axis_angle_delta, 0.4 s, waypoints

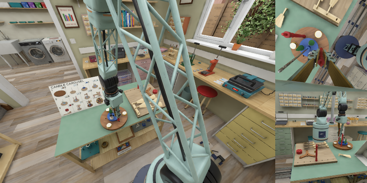R 530 136 128, 0 0 -100, -94 -34 0, 15. Base. Camera 57 174 758, 69 -32 -65, -42 -91 0

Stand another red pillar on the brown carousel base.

position: 0.0 0.0 -0.8; gripper: 0.8
base: 0.0 0.0 0.0
